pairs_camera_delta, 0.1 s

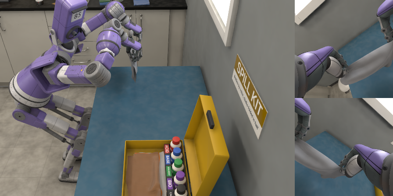R -69 -212 1587, 1 78 62, 100 -1 0, 0, tips 14 36 123, 25 47 124, 5 50 123, -10 43 56. L -70 -324 1729, 1 78 62, -100 0 0, 0, tips 19 -40 123, 23 -54 124, 7 -48 126, -10 -44 55. Base. Camera 1838, 0 -78 -62

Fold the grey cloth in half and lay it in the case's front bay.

R: position x=+0 y=+0 z=+0 thumb thumb_x=+3 thumb_y=+17 thumb_z=-6 index index_x=-5 index_y=-9 index_z=-4 middle middle_x=+0 middle_y=-5 middle_z=-2 ring ring_x=+0 ring_y=+0 ring_z=+0 | L: position x=+0 y=+0 z=+0 grip=+1 thumb thumb_x=-1 thumb_y=-18 thumb_z=-7 index index_x=-1 index_y=+5 index_z=-2 middle middle_x=-2 middle_y=+10 middle_z=-6 ring ring_x=+0 ring_y=+1 ring_z=+0 | base forward=-2 left=-17 turn_left=+0.0
